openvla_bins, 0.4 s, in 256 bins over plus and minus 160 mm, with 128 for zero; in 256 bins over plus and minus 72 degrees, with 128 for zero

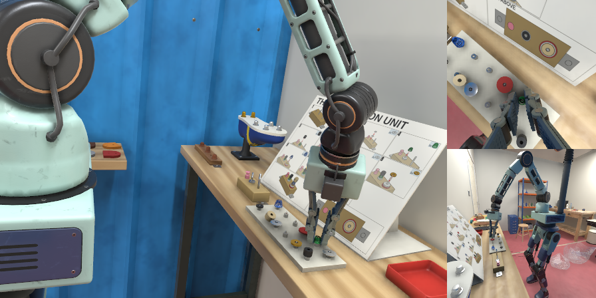R 189 166 746, -3 82 56, 96 18 -21, 13. Base. Camera 372, 12 -96 -27

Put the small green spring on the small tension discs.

129 97 125 128 125 127 0 128 128 128
